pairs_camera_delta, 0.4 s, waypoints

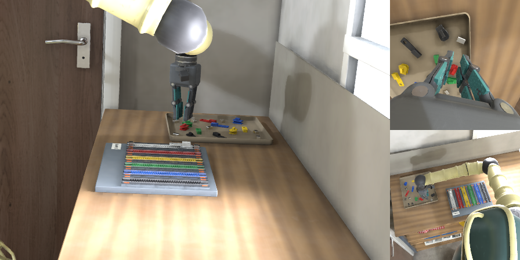R -35 -51 1924, -6 96 26, -95 -14 30, 19. Base. Camera 509, 6 -96 -26

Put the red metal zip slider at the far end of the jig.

position x=-1 y=+1 z=+26 rotation rx=-0.4 ry=+6.1 rz=+2.0 | base forward=+0 left=+0 turn_left=+0.0
